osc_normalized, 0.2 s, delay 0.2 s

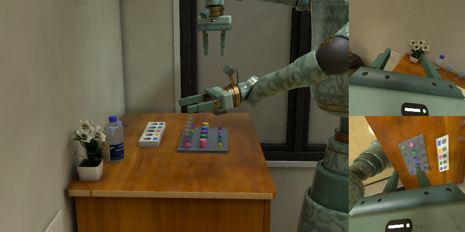R 497 -49 352, -1 0 -100, 96 -29 -1, 46. L 623 239 231, 98 17 -13, 17 -99 0, 83. Base. Camera 746 1469 520, -7 -97 -25, -100 7 -2

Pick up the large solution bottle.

[0.003, 0.002, 0.004, 0.000, 0.000, 0.000, 0.16, 0.000, 0.000, 0.000, 0.000, 0.000, 0.000, -0.51, 0.129, 0.052, -0.124]
